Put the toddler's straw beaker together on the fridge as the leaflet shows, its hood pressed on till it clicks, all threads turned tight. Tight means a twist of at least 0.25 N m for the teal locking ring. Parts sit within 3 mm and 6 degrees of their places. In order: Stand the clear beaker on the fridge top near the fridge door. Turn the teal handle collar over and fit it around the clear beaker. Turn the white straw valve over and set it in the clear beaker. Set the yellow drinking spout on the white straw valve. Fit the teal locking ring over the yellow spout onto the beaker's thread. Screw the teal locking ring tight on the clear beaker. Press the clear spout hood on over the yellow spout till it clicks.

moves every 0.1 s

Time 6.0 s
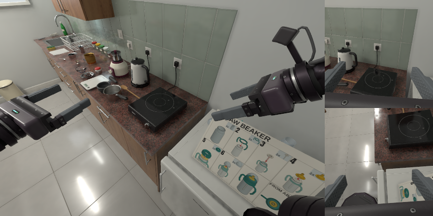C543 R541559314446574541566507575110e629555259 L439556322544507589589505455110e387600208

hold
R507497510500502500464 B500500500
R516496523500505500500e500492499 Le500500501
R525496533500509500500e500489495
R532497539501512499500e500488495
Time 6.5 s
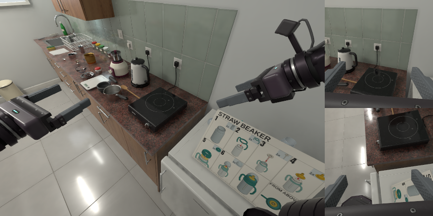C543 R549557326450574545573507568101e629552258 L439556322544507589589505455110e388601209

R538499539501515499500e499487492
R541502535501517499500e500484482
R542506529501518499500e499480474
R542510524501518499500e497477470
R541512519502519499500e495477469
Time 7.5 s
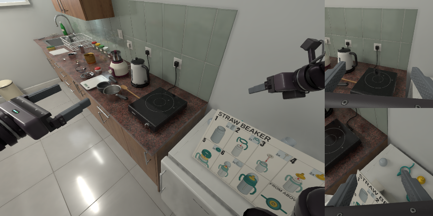C543 R592572349492574567600504508074e627537237 L439556322544507589589505455110e387601209

R534523500501519499500
R534525498500519499500
R533526497500518499500
R533527497501518498500
R532528496501519498500
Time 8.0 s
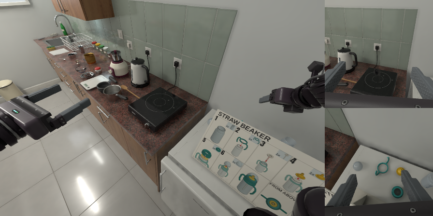C543 R611587349517573566596502473074e625535234 L439556322544507589589505455110e387601209

R531528495501519499500
R531528494501518499500
R530529494500518499500
R530530494500519499500
R530531494500519499500e505508519
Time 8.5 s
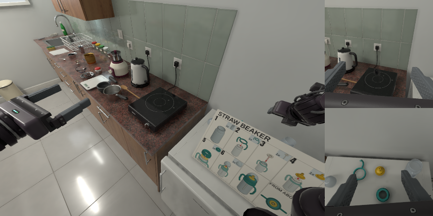C543 R628604347540573556580501441074e626534239 L439556322544507589589505455110e387601209

R529531493501518499500
R528531493501518499500
R527532493500518499500
R527532494500518498500
R527533494500519498500
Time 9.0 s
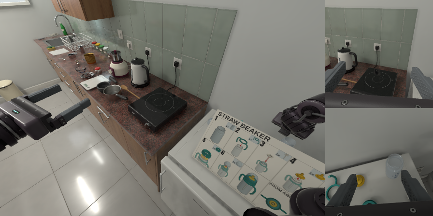C543 R644622344559571539555500417074e628540251 L439556322544507589589505455110e387601209

R524530494501517499500
R514518495500510499500
R504505497500504500500
hold
hold
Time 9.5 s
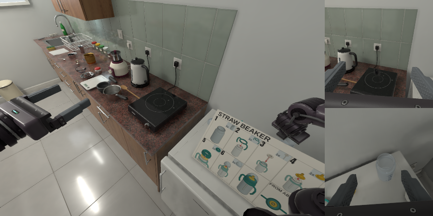C543 R649629343563571531544500410074e628544258 L439556322544507589589505455110e387601208

hold
hold
hold
R499498499
hold
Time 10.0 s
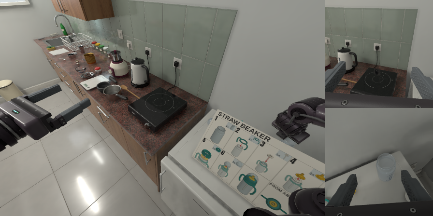C543 R649629343563571531544500410074e628544258 L439556322544507589589505455110e387601208

hold
hold
hold
R506503500500505499500 L492498509
R513507502500509499500 L485497520
R514512503501511499500 L479497531
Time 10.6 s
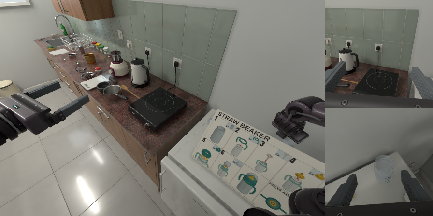C543 R652630344566570526537500407074e628547262 L436555327544507589589505455110e386599212

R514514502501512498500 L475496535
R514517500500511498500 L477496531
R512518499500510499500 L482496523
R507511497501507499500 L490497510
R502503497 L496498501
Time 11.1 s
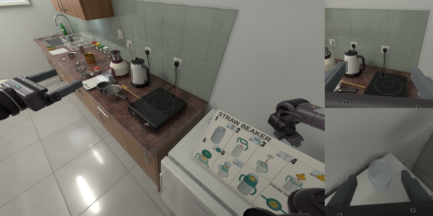C543 R659639344571569514519500402074e626554270 L426554341545507589589505455110e382593220

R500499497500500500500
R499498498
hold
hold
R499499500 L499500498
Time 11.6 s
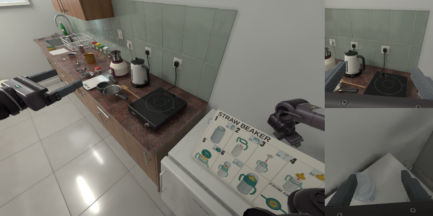C543 R659639344571569514519500402074e626554271 L426554341544507589589505455110e382594221

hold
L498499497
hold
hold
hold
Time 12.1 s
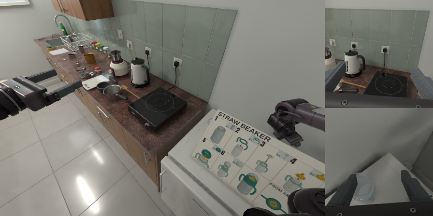C543 R659639344571569514519500402074e626554271 L425553341544507589589505455110e382593220

R493499506
R486499513
R479499520
R476499522
R484499514
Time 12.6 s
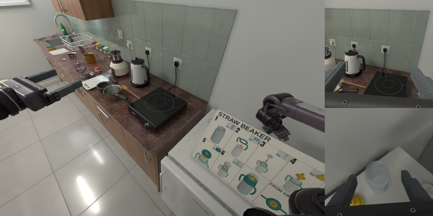C543 R650639353571569514519500402074e623560278 L425554341544507589589505455110e382593220

hold
R500499498
hold
hold
hold
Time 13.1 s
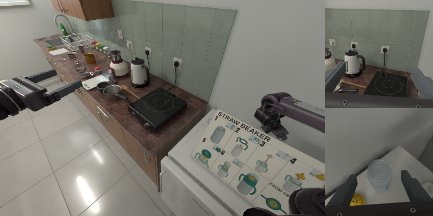C543 R650640354571569514519500402074e622561279 L425553341544507589589506455110e382594220

hold
R499499498
hold
hold
hold
hold
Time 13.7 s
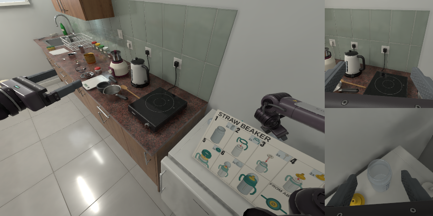C543 R650640353571569514519500402074e622561279 L425553341544507589589505455110e382594220

R504505500
R509511501501500500500
R512515501
R513516501
R512515501
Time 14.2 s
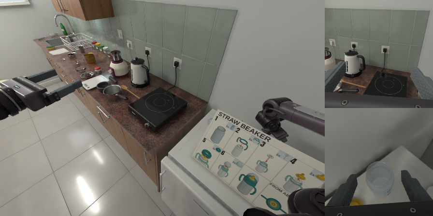C543 R655646354571569514519500402074e622562280 L425553341544507589589505455110e382593220

R510513501500499500460
R506507500500499500460
R502502499500500500460
hold
hold
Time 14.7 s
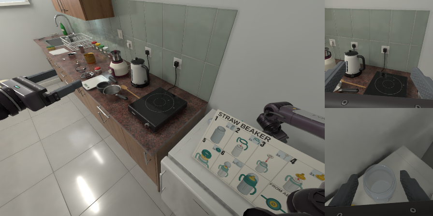C543 R658650355571569514519500402063e621563280 L425553341544507589589505455110e382594220

R499498499501500500460
R499499499501500500460
R499499498500500500490
R499499498500500500490
R499499499500500500490
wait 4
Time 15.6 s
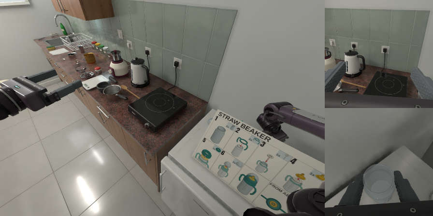C543 R658650355571569514519500402050e622563280 L425553341544507589589505455110e382593220

R500489499
R499478499500499500500
R495469501500495500500
R489464505500490500500
R483460508500486500500
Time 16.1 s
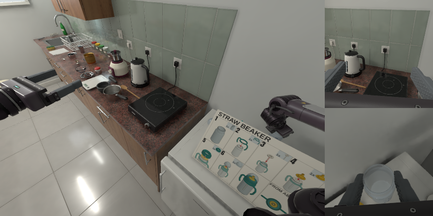C543 R655638356570569520527500404050e624558275 L425553341544507589589505455110e382593220

R477459509500483500500
R472457510501481500500
R469457509501481500500
R467457508500481500500
R465457508500482499500e502495486
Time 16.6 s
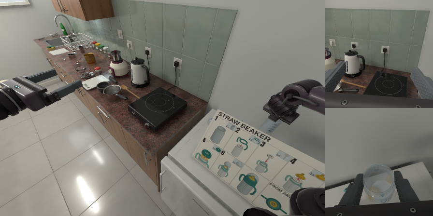C543 R640616362559569543559500419050e627548264 L425553341544507589589505455110e382594220

R463458507500482500500e502499489
R463460506500481500500
R462462505500481500500
R461464504500482500500
R460466503500482500500
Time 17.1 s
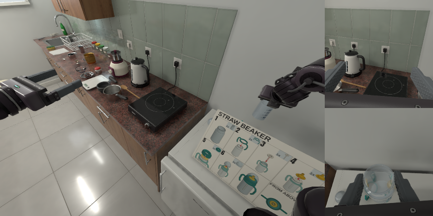C543 R619594365541568561583500444050e628547259 L425553341544507589589505455110e382593220

R460469502500481500500
R460472501501481500500
R460475500500481500500
R461478499500481500500
R460481499500481501500
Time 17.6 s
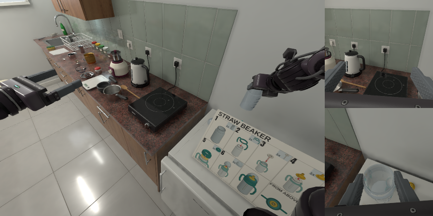C543 R598580366517568571597500477050e628547258 L425553341544507589589505455110e382593220

R461485498500482501500
R461488496500481500500
R462491495501481500500
R463495495501481500500
R465499494500481500500e500505505
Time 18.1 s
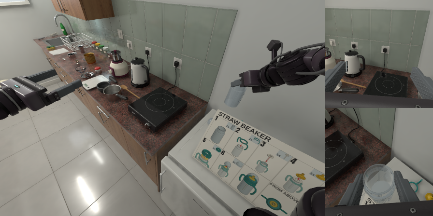C543 R576574364491568573599500513050e628548260 L425553341544507589589505455110e382593220

R465502493500481500500
R465506492500481500500
R467510491500482501500
R468513490500482501500
R469517489500481500500
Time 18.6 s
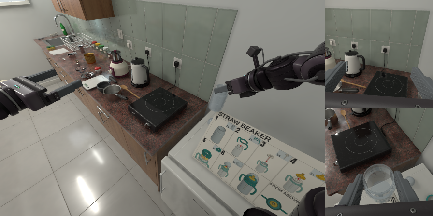C543 R558579360466568564588500547050e628549260 L425553341544507589589505455110e382593220

R470521489500481500500
R472524488500481500500
R473529487500481500500
R474532486500481500500
R475536485500481500500
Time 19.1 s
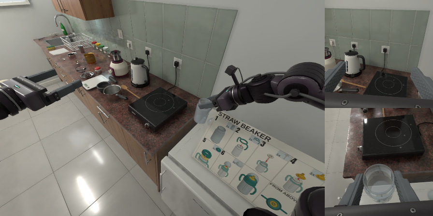C543 R542594354445569548566500575050e628549262 L425553341544507589589505455110e382593220

R477540485500482500500
R478543485500482501500
R479545484500482500500
R481547484500483500500
R484549484501483500500
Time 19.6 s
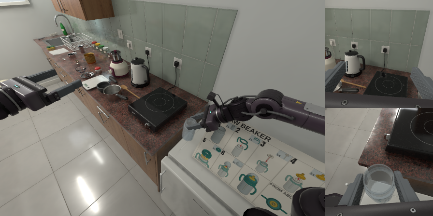C543 R530618346432569526536500593050e626554271 L425553341544507589589505455110e382593220

R486549484501484500500
R488548484500485500500
R490541486500488500500
R493531490500491500500
R496516494
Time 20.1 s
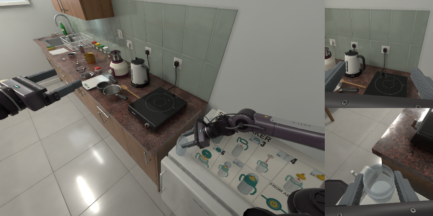C543 R524642339427568509511500599050e622563281 L425553341544507589589505455110e382593220

R499505497
R500499498500500499500
hold
hold
R500509500
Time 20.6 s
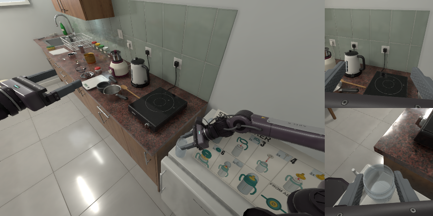C543 R524644339428569508510500599050e621564282 L425553341544507589589505455110e382593220

R501517501500500501500e495506508
R501515500
R501508500500500500514
R500505498
hold
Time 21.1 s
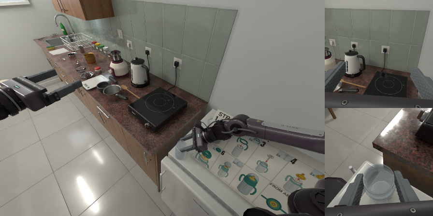C543 R524650339427568507510500599050e620566283 L425553341544507589589505455110e382593220

hold
hold
hold
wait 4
R501499498
hold
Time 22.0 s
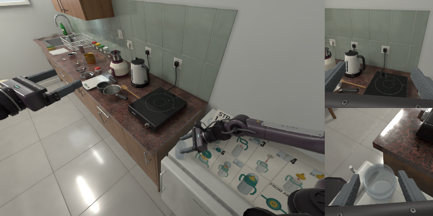C543 R524650339427568507510500599064e620566283 L425553341544507589589505455110e382593220

hold
hold
R505490498
R510480498
R516470499
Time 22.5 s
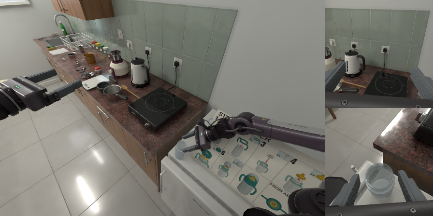C543 R527645338427568507510500599064e621564281 L425554341544507589589505455110e382593220

R520464499500501500464
R525460504500504500500
R528459508500506500500
R530458511499507499500
R531458511499507499500
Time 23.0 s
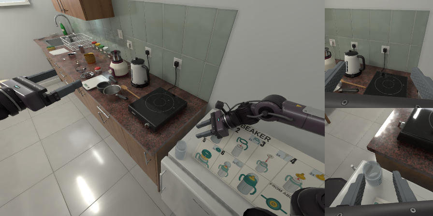C543 R542622343429569514520501598039e627553269 L425553341544507589589505455110e382593220

R533459512500508500500
R535461513500509500500
R537464513500509499500e501497486
R539467514499509499500e503499489
R543473516499510499500
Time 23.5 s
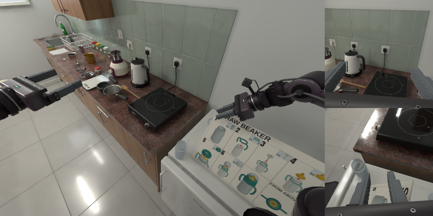C543 R563603351433570526537501593028e628547259 L425553341544507589589505455110e382593221

R546482517499511499500
R547494517500512499500
R547507517500512499500
R544521516500511499500
R539532514500510499500
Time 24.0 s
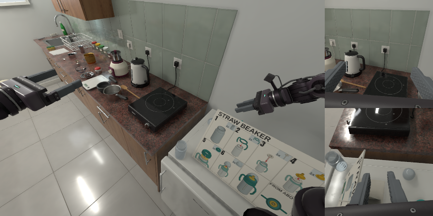C543 R588606361441571538556501583028e628546257 L425553341544507589589505455110e382593221

R533539512500509499500
R529542510500508499500
R526545508500507499500
R523547507500506499500
R520548507500505499500
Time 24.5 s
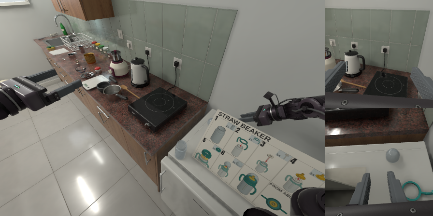C543 R603631367447572545566501575028e628549263 L425553341544507589589505455110e382593220

R519548507500505499500
R517549506500505499500
R515548504500505499500
R512541503501504500500
R509531502501503500500
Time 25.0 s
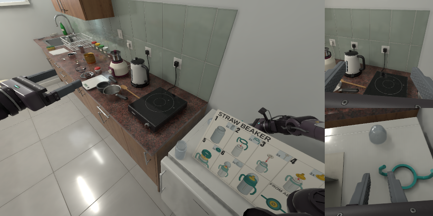C543 R612656370451573549572501570028e625558273 L425553341544507589589505455110e382593220

R504517501
hold
hold
hold
hold
hold
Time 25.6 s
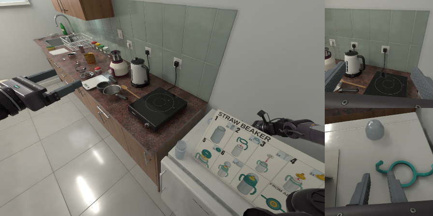C543 R613659371452573549572500569028e624561276 L425553341544507589589505455110e382593220

R499499499
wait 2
R499498499
hold
R499499499
R497502501
R492508504500500499500
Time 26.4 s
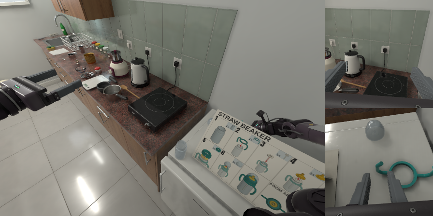C543 R612660372452573549572500569028e624561276 L425553341544507589589505455110e382593220

R489513507
R487515509
R487516510
R489515510
R492511507500500500472
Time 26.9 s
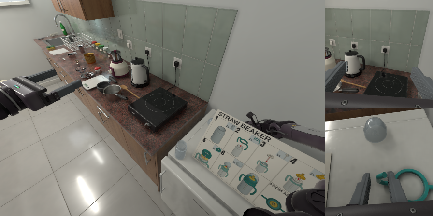C543 R606668377453573549572500569028e620568282 L425553341544507589589505455110e382593220

R495504502
R498500499
hold
hold
hold
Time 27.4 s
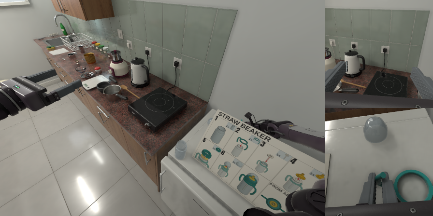C543 R605669378453573549572500569009e619569283 L425553341544507589589505455110e382593220

hold
hold
hold
hold
hold
hold
R500498498
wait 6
R499490499 L510505502495500494474
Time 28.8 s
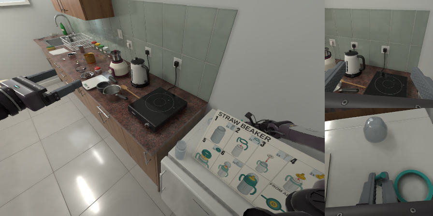C543 R605669377453573549572500569009e619569283 L425553341544507589589505455110e382593220

R498481500 L520511506491501488500
R493473503500500501500 L524513508489501486500
R484468507501500504500 L523513509489501485500e511510522
R476466511501500506500 L523512508489501485500e512511522
R470467514500500508500 L523513508489501486500e512509521
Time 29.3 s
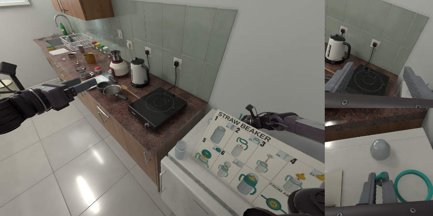C543 R599655381449570550572503569009e622563280 L438560346549512586586473456084e386598230

R468467515500500508500 L523513508489501486500
R468468514501501508500 L524512508489501486500
R468467513501501509500 L524512507489501486500
R468466512501500510500 L524512507489501486500
R467467511501500510500 L523512507489501486500
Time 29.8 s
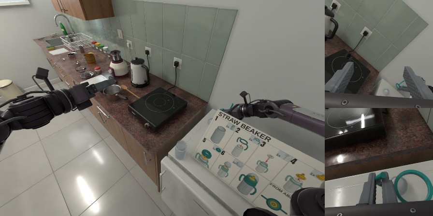C543 R581638389439560551572515568009e621562281 L451567352554516582573443463084e393602239

R466467511501500510500e497498508 L523512508489501486500
R466467510501500510500 L524512508489501486500
R466466510501501510500 L524511508489501486500
R465467507501501511500 L523511507489501486500
R465466506501501512500 L523512507489501486500
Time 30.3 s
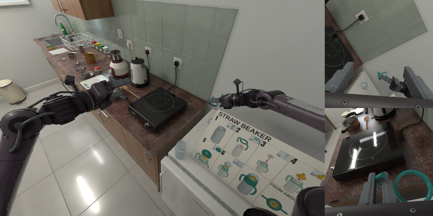C543 R563620395429547552568528568009e620561283 L465574357561518578554419477084e402607247

R465467504501500513500 L523512507489501485500
R464467503502500513500 L524512507488501485500e524509511
R464467501502501514500 L524512508488501486500
R464467498501501514500 L524511508489501486500
R464468494501501515500 L523511508489500486500
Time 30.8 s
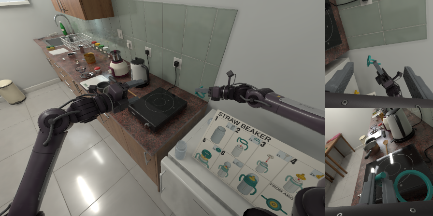C543 R544603396420527554560544567009e619562285 L478581363567516572528404496084e413612252

R465469491501501516500 L523511508489500486500
R467472487501501516500 L523511508490501486500
R469474485502501516500 L524511507489501486500
R471478481502501516500 L523511507489501486500
R473480478502501516500 L523511508489501486500
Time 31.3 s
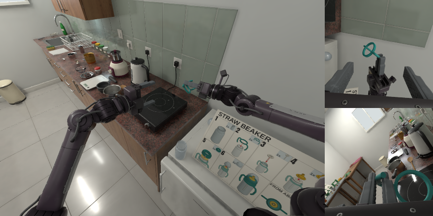C543 R526588389417501556545559567009e619565284 L492588368572512568501401516084e425615256

R476483474501501516500 L523511508489501486500
R478486472501500515500 L523510508489500486500
R482490473502500513500 L523510508489500486500
R487493478501500510500 L522510507490501487500e525500506
R493496487501500506500 L513506504494501492500
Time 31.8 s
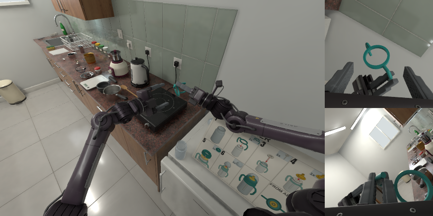C543 R516582376420479556530568567009e619568284 L505594374576506565476410536084e437616259

R497498495 L503501500498500497500
R498499498500500500500
hold
L499499499
hold
